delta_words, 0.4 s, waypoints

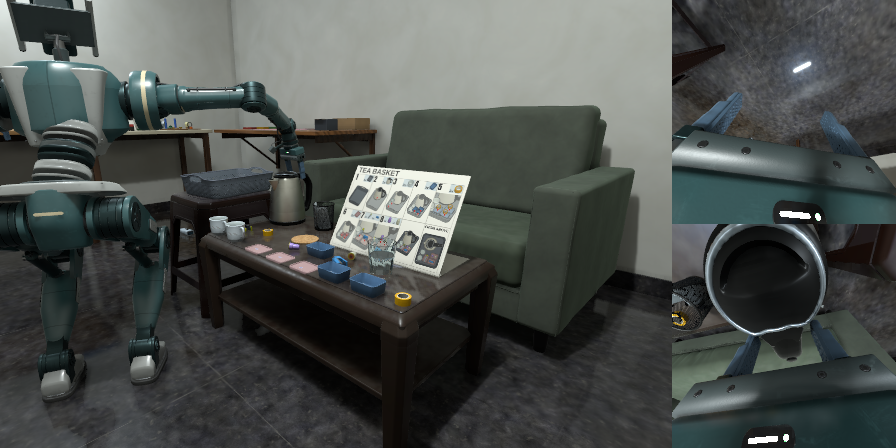R -171 221 1621, 15 98 15, -71 0 71, 70. L -1212 48 1495, -2 98 17, -100 -1 -8, 110. Base. Camera 817, 0 26 96, 100 1 0

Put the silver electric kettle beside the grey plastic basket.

R right 6 down 39 away 6 tipaway 0 B500500500
